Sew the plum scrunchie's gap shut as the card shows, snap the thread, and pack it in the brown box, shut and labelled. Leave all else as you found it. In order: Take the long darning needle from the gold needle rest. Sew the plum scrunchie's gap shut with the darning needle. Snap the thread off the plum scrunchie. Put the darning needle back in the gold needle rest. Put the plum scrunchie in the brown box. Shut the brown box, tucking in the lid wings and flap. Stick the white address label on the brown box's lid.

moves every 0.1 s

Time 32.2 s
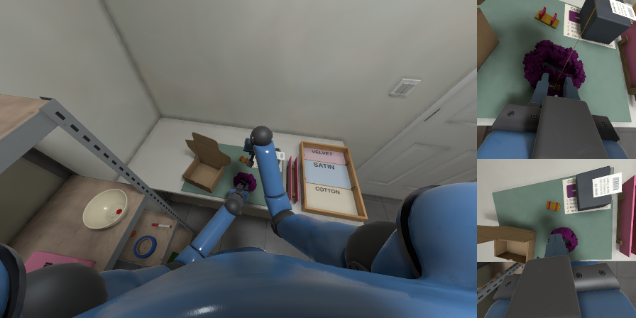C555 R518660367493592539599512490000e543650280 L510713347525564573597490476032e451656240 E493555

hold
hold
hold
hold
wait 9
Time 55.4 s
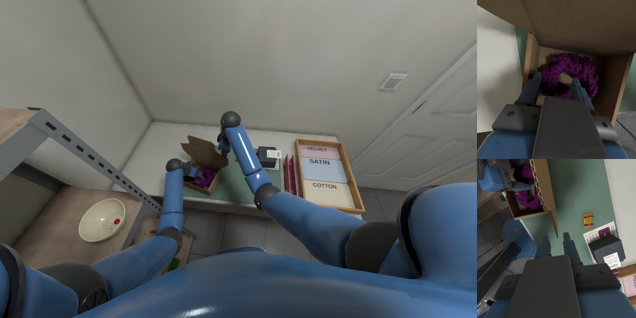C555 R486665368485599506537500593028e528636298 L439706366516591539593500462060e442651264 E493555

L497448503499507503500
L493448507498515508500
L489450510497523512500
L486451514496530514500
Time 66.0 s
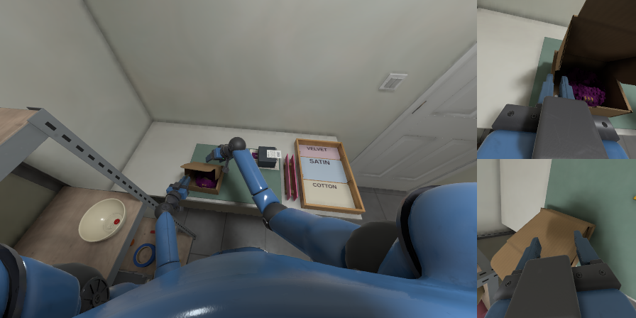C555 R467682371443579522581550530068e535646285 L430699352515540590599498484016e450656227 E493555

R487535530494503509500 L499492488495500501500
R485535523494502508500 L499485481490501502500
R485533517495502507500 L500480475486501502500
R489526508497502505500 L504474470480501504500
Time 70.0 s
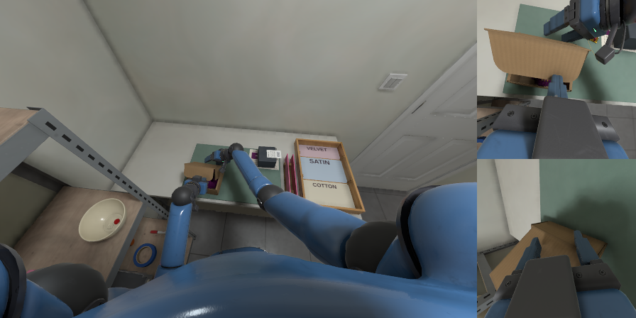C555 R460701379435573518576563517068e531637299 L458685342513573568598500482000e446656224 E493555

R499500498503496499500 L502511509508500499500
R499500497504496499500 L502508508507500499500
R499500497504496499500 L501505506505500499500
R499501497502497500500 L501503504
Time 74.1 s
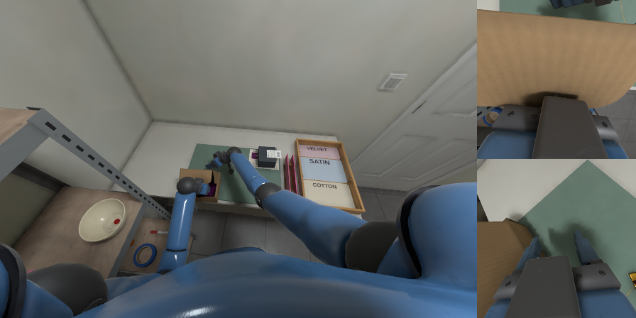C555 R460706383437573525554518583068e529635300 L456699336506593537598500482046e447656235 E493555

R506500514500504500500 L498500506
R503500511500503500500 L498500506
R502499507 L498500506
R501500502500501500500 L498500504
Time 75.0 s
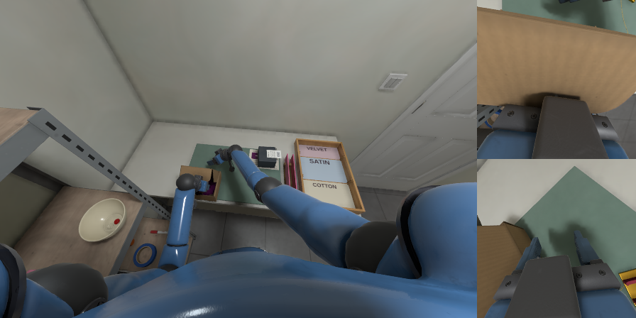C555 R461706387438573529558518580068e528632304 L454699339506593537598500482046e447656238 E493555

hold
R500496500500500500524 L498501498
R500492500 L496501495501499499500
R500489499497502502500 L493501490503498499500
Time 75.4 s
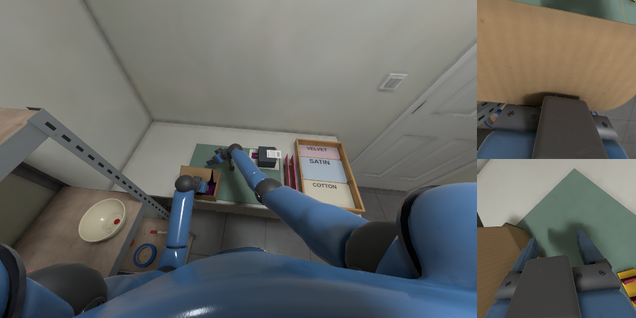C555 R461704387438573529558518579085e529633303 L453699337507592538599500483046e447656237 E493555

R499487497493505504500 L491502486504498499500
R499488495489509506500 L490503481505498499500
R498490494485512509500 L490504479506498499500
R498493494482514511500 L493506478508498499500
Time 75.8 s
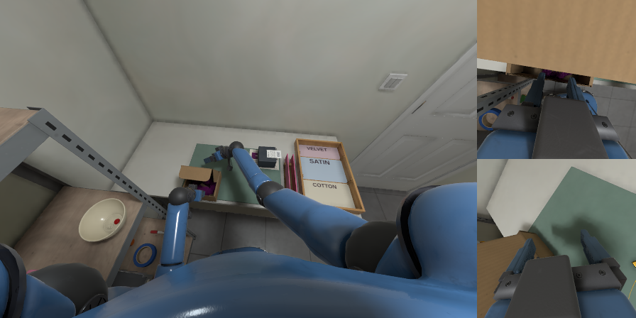C555 R461699386434571525566539564092e530635301 L449701329507589546599500486046e447656225 E493555

R498495494480515511500 L496509478508499499500
R498495493479514510500 L498515485506500499500
R498495493480514510500 L499520495505500500500
R498496493481513509500 L500518504504500500500
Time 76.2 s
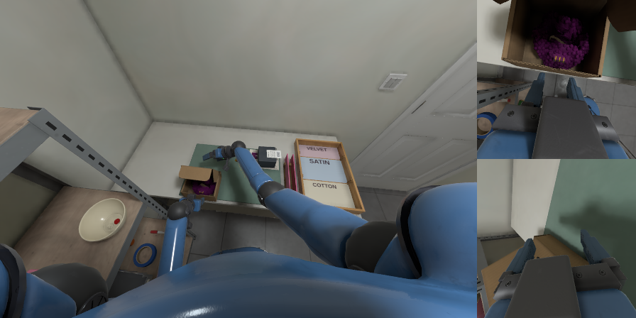C555 R460697383428567519569565533092e532635301 L448708325507584554599500487046e448654213 E493555

R498499493483511507500 L501512509504500499500
R498503495489507505500 L502506513505500499500
R499508495495503502500 L502502516505500500500
R500507497 L503500517505500500500
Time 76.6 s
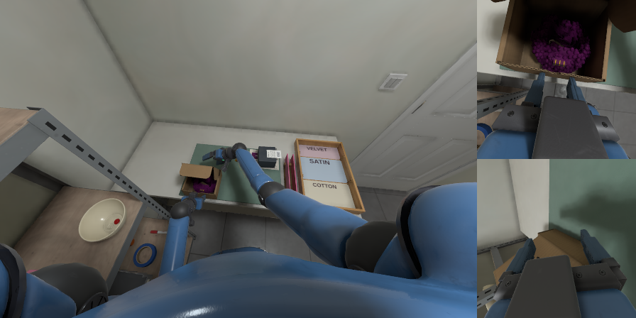C555 R459699380426565516567572517092e532636301 L449710331508580560599500486046e448654216 E493555

R500505498500500500500 L503500516505500499500
L502500515505500499500
L502499513505500499500
L502500509
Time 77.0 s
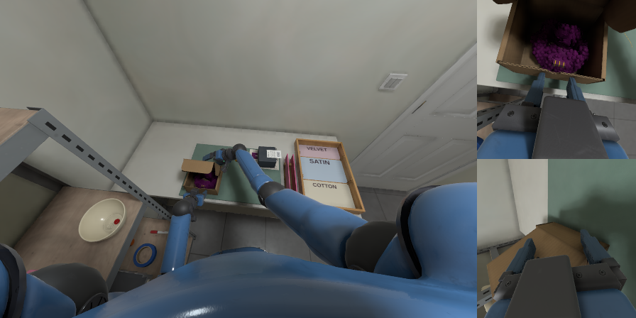C555 R459700380426565516567572517092e532636301 L450710337509575565599500486046e447655219 E493555

L501500505502500500500
L500500502
hold
hold
R499500499
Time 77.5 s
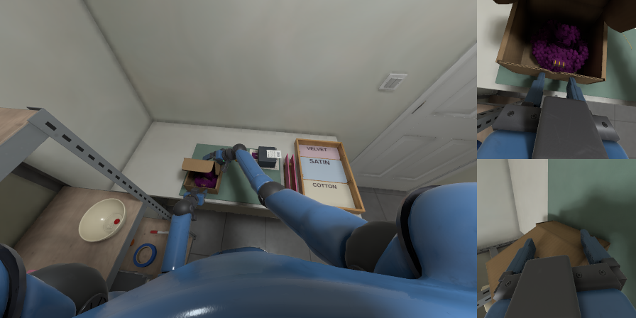C555 R459700380426565516567572517092e532636301 L450711338509574566599500487046e447655220 E493555

R499500496502499500500
R499500494504497499500
R499500494505496499500
R499501494505495499500 L500499501
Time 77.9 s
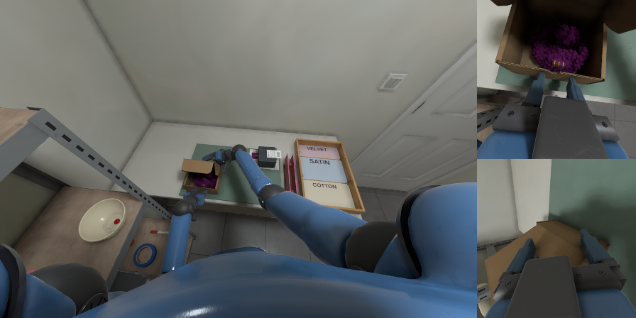C555 R459700379426565517567571522092e532637299 L450711337509575566599500487046e447655220 E493555

R499503493505494498500
R499504492506494497500
R499505490506493497500
R498507489506492497500
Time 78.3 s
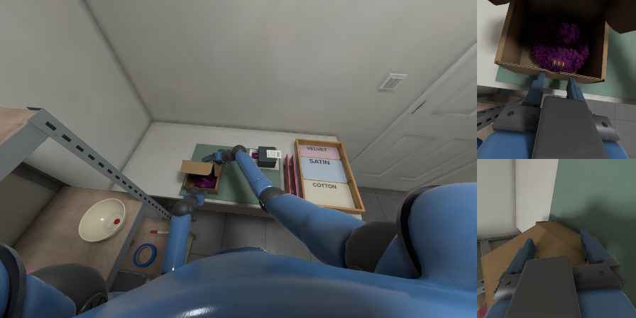C555 R459699379426564519566568532092e533639297 L450711337509575565599500487046e447655219 E493555

R500500500499501500500 L500500500500500500500
hold
hold
hold
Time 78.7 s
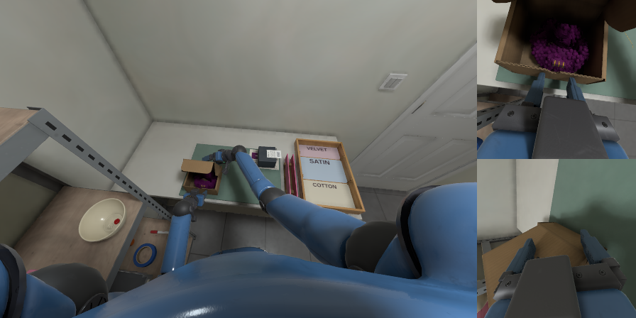C555 R459698379426564519566568531092e533639297 L450711336509575565599500487046e447655219 E493555

hold
hold
R506497500 L499497497500500500460
R512493501500499500460 L498494495499500500460
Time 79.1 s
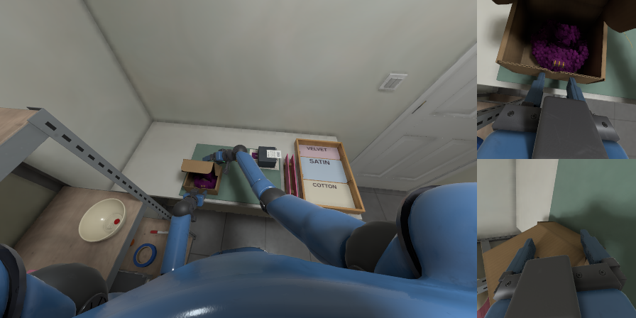C555 R461698379426564519567568531092e534639296 L450710336509575565599500487046e448655218 E493555

R518488502497501500460 L493492495494499499460
R521486500491504501460 L486489497489497499500
R518489496482508502500 L481488500486495499468
R513493494473512502462 L479488503484494499500
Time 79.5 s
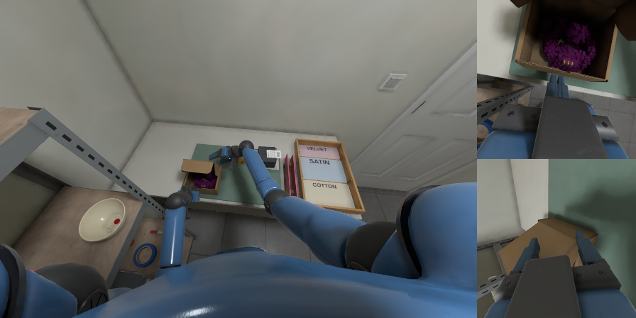C555 R468693378426566512567573511066e537641296 L443705335507585552600496492001e448656223 E493555

R509494492468514501500 L478488504482494499500
R507496490466515500500 L477487504482494499500
R507495490465516499500 L476485507484493499500
R507495489465517497500 L474483513487491499500
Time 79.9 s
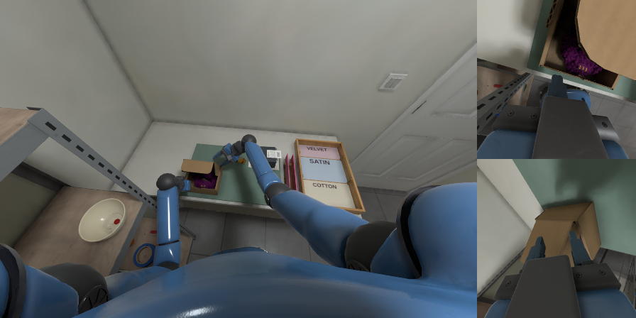C555 R472691374427568495564564458050e538637300 L433699338505595530600494504000e446656240 E493555

R508495489465517495500 L471480522489489499500
R508495489466517493500 L470478529492488497500
R507495489467517492500 L478481533496489495500
R506495489469516491500 L489485532498491493500
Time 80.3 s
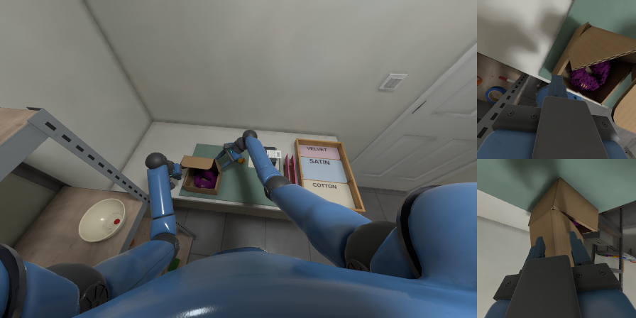C555 R475689369431569478552525418050e537633305 L422691350506597521597489521000e440652260 E493555

R502495487473514491500 L496488531500494491500
R498495485479510493500 L499489529501495491500
R495496486489505496500 L501492521500496494500
R493497490 L502495512500498496500
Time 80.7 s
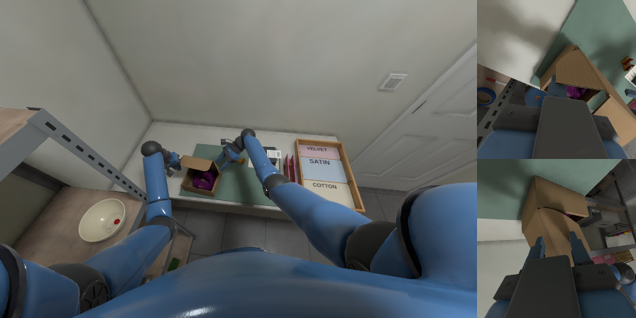C555 R474687363434569469542499409050e536632307 L422687361516596522594479528000e435647273 E493555

R493499494 L504498504
R493500498500500500500 L507500499
R493501499 L509501497
R494500500 L509500497
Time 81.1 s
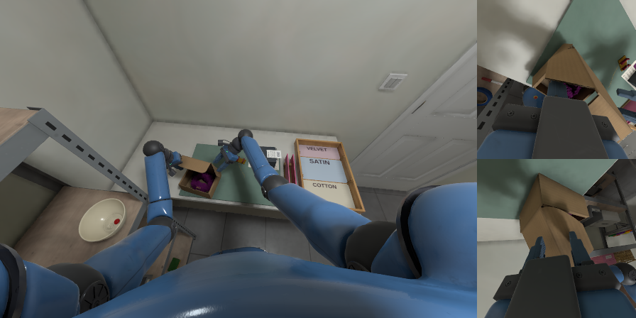C555 R471687362434569469542499409050e535633306 L425687361517596522593477528000e436647273 E493555

R495500500 L507500498
R495500500 L506500498
L504500499
hold
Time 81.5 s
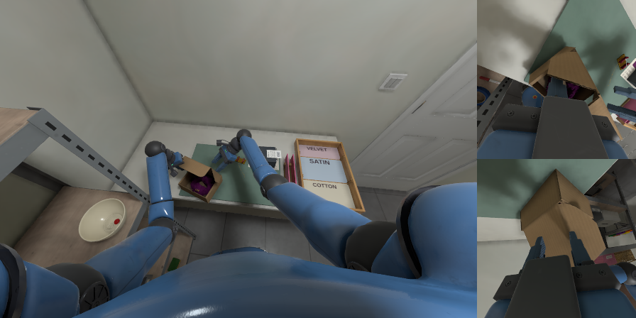C555 R470687362434569469542499409050e534632306 L427687361517596522593477528000e437648272 E493555

hold
hold
R500500500 L500500499
R502500500 L498500499
R504499501 L495500498
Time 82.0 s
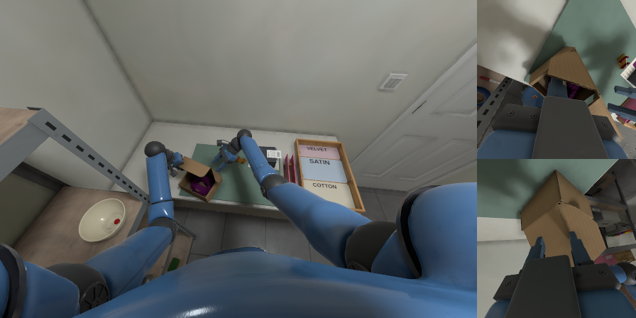C555 R471687362434569469542499409050e534632306 L426687360517596522593477528000e437648272 E493555

R506499502 L493499497
R507498503 L494497497
R509497502501500500478 L495496498
R513494501503499500500 L494494498
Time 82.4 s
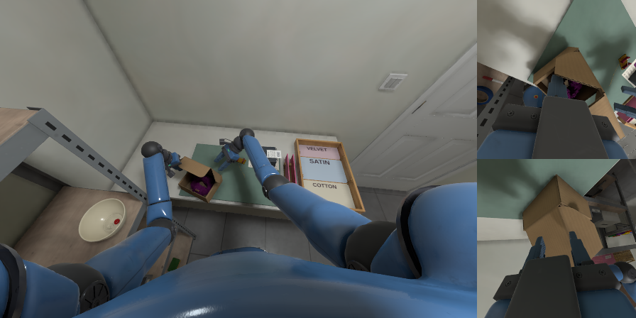C555 R474686363434569470542500409050e536632306 L423686359517596522593477528000e436648272 E493555

R516493499507497499500 L492491497
R515491495514494497500 L493486497
R512490489519492495500 L494482497
R510490486521490494500 L496481498
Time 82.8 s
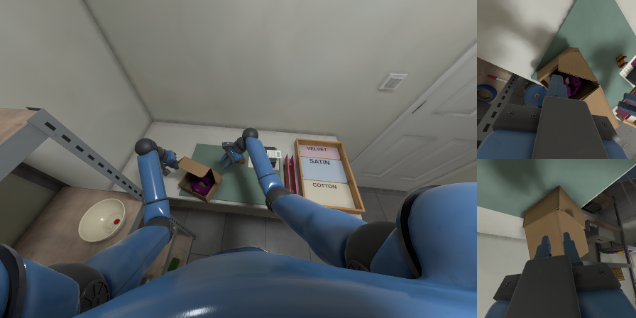C555 R480682360441578481551518416028e539640297 L420680358517596522593477528000e434647272 E493555

R509490486521489494500 L497481500501502501500
R509490486521489493500 L497483503503506502500
R509490487520489492500 L497486506504509502500
R507490486519488491500 L498489509505511503500
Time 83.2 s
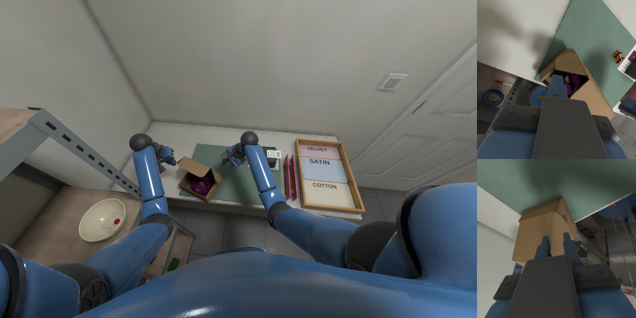C555 R484678355452588498567535435028e540647285 L419673360516595525596479517000e433646274 E493555

R505490485519487490500 L499490510506512504500
R502491484518487489500 L499490510507513504500
R499491484518487488500 L499490509506512504500
R497491483517487487500 L499493506504509503500
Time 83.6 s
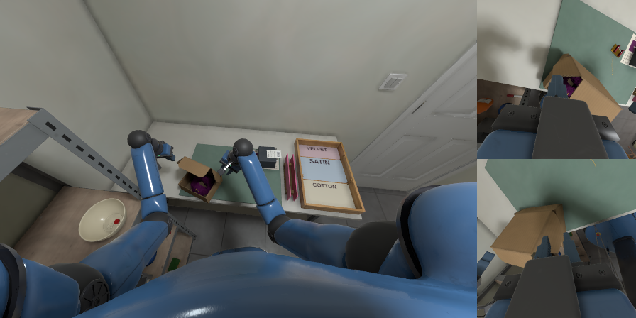C555 R485673348467593516584537461028e540651275 L419669364516594531599484498000e433645276 E493555

R496492483516487487500 L499496504503505502500
R495495485515487486500 L499498502502502501500
R493497486514487485500
R490500487513487484500
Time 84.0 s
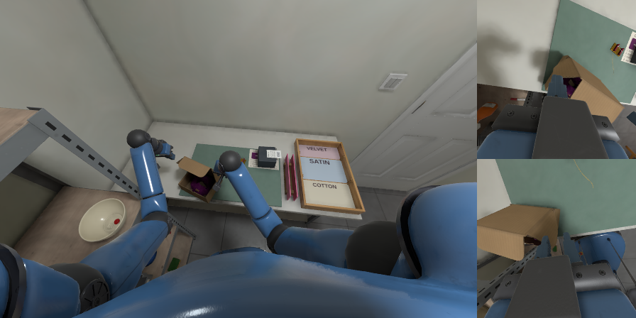C555 R482671341483593532596523486028e538653268 L418668365516593532599486494000e433645277 E493555

R488503487513487483500
R486505488512487483500
R485506489511487482500
R486506490510488482500
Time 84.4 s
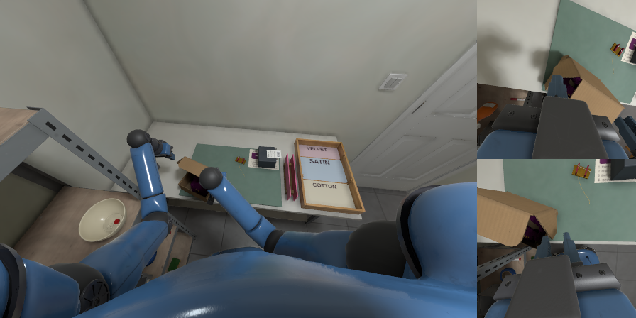C555 R476674336500588547600496508028e535653263 L418668365515593532599486494000e433645277 E493555

R487505490509490483500
R490503492506493487500
R494502495504495492500
hold
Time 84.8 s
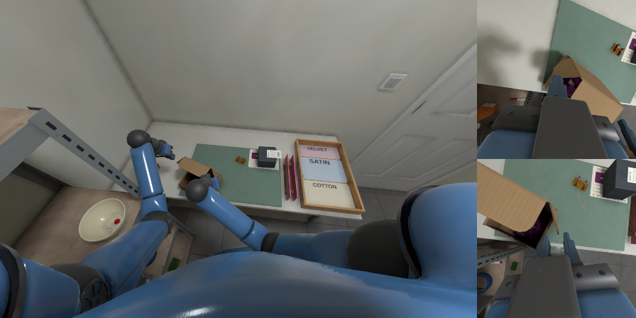C555 R473675333509583555596478517028e532652261 L419668365516593532599485494000e433645277 E493555

L501500500
hold
R500500500
hold
hold
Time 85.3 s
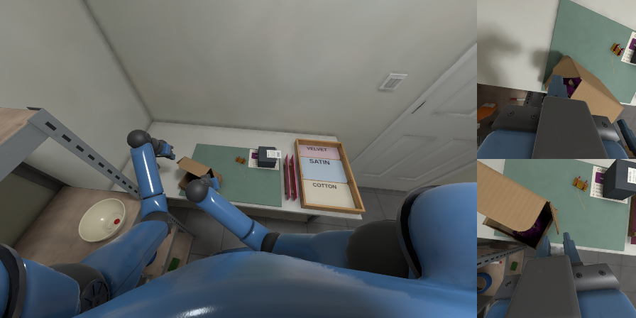C555 R472675333509583555596479517028e532653261 L419668365516593532599485494000e433645276 E493555

R501502501501498499500
R502506503503497499500
R504510506506496500500
R504513508507495501500
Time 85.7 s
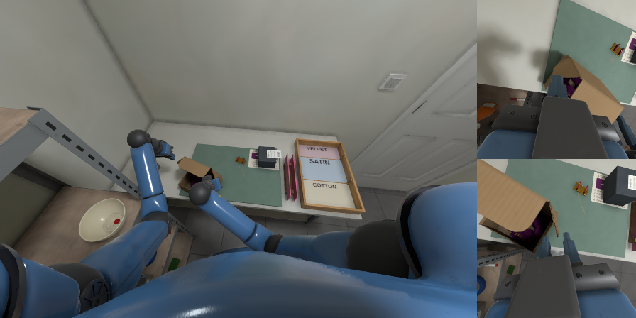C555 R474678335507580560595477520028e534653260 L419668365516593532599485494000e433645276 E493555

R503513509505496501500
R502511508504498501500
R500508506
R500505504502500500500
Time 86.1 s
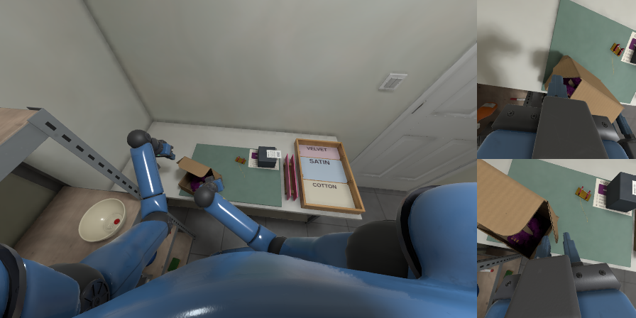C555 R474683338504576564595477522028e537654258 L419668365516593532599486494000e433645276 E493555

R500502502
R500501500
hold
R500499500500500500497
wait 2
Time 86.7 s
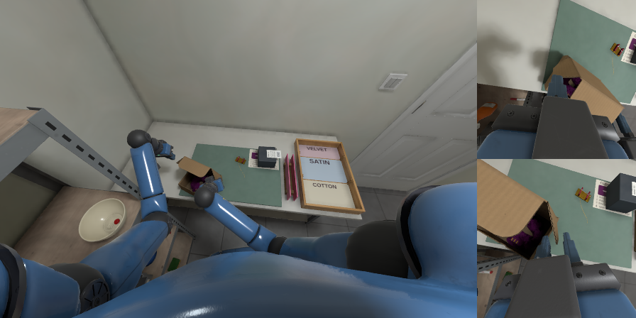C555 R474683339504576565595476521028e537654258 L419668365516593532599486494000e433645276 E493555

hold
R500500499500500500497
R500500499500500500497
hold
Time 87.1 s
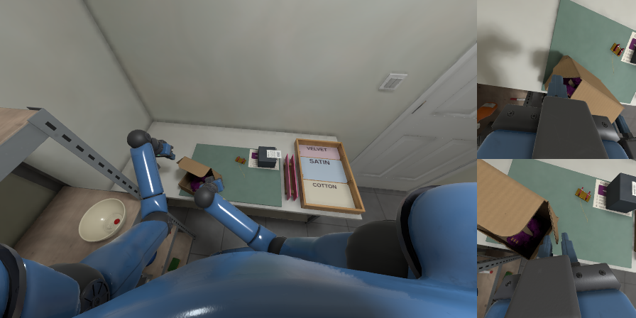C555 R474683339504576565595476521022e538654258 L419668365516593532599485494000e433645276 E493555

R500500500500500500497
hold
R500499500500500500497
hold
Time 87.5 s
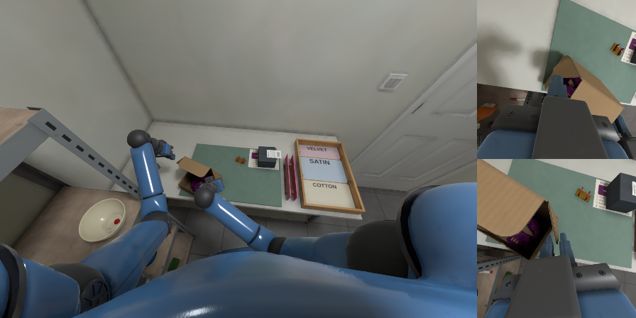C555 R474683339504576565595476521016e537654258 L419668365516593532599485494000e433645276 E493555

R500500500500500500497
R500500500
R500500500500500500497
hold
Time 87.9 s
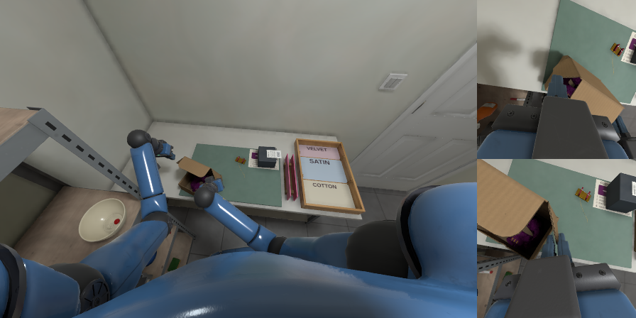C555 R474683339504576565595476521010e537654258 L419668365516593532599485494000e433645276 E493555

R500499500500500500497
hold
R500500500500500500497
hold
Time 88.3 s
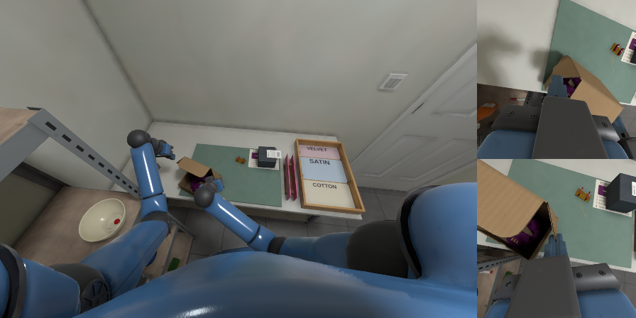C555 R474683339504576565595476521002e537654258 L419668365516593532599485494000e433645276 E493555

hold
R501500500500499500500
R502500502500498500500
R504500506500496500507 L500500500500501501528
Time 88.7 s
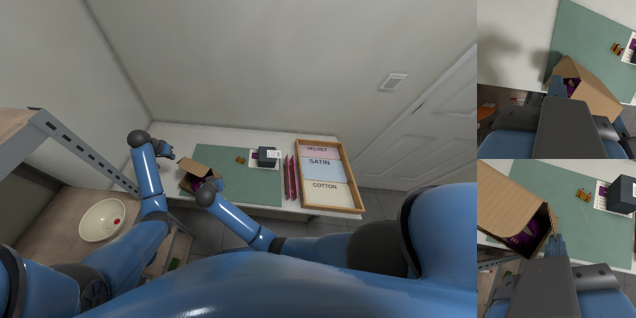C555 R475683339503576565594477524002e538654258 L419668365515593532599486494000e433645276 E493555

R507500511500494500500 L500499500501503502500
R510500514500493500500 L501499500503507503500
R511500516500491500500 L501499501505511504500
R511500517500490500500 L500499501506513505500
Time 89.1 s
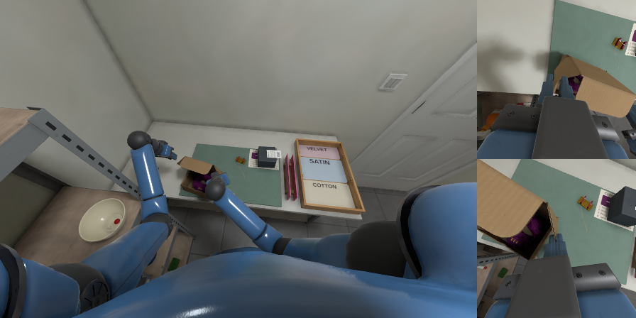C555 R479683346494576565591477535002e541655258 L419668365515592535598491481023e433645275 E493555

R510500518500490500500 L500498501506514506500
R509500518500490500500 L500499501506514507500
R509500519500490500500 L501499501506514507500
R510500519500490500500 L501498501507514507500
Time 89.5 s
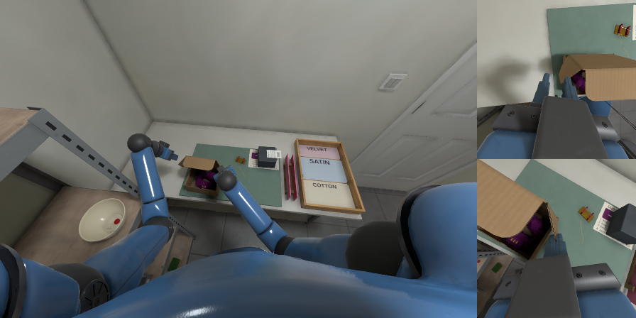C555 R483683354484576563584477549002e544655258 L419667366514590541592504460028e434647273 E493555

R509500519500490500500 L500498501507514508500
R508500517501490500500 L500499501506513508500
R507500516501491500500 L501499501505513507500
R505500513500493500500 L500499501505511506500
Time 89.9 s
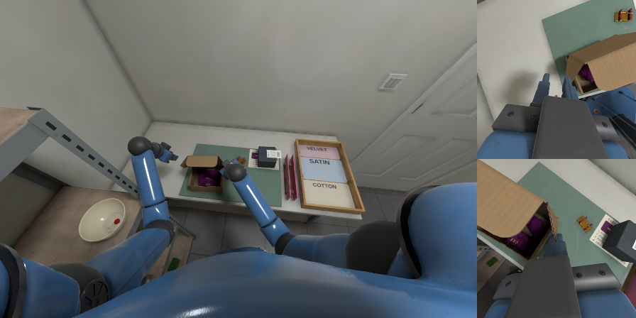C555 R486683361475576560576477561002e545655261 L419667366512588546581518444028e435648270 E493555

R503500508500496500500 L500499500503507505500
R501500504500498500500 L500499500502504503500
hold
hold
hold
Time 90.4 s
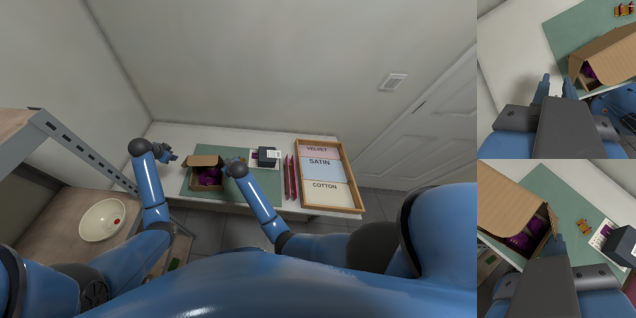C555 R486683363473576559574477563002e545655262 L419667366512587548577523440028e435649269 E493555

L502502496
L505505492500500499500
L509509486501500499500
L512512481502500499500
